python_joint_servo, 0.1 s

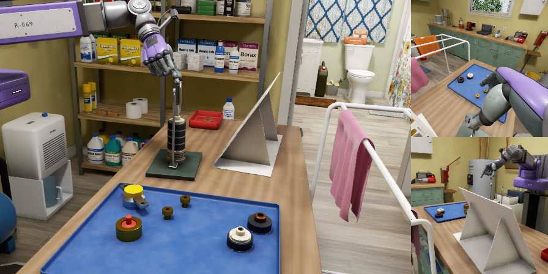R joints -25 98 29 -43 -79 115, 647 130 310, 51 11 -85, 21 -98 0, 45, tips 15 4 122, 15 91 122, 6 37 87, -8 32 78, -18 32 70. Torso joints 705. Base. Camera 908 -838 503, -17 92 -34, 98 19 5
arm.servo_j([-0.434, 1.705, 0.029, -0.759, -1.387, 2.006])
arm.gripper.move(0.045)
arm.move_thumb(0.015, 0.004, 0.122)
arm.move_index(0.015, 0.091, 0.122)
arm.move_middle(0.006, 0.037, 0.087)
arm.move_ring(-0.008, 0.032, 0.078)
arm.move_little(-0.018, 0.032, 0.070)
torso.move(0.705)
base.move(0.000, 0.000, 0.000)

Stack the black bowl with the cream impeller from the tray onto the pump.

arm.servo_j([-0.321, 1.672, 0.034, -0.729, -1.261, 1.920])
arm.move_middle(0.006, 0.036, 0.086)
arm.move_little(-0.018, 0.033, 0.070)
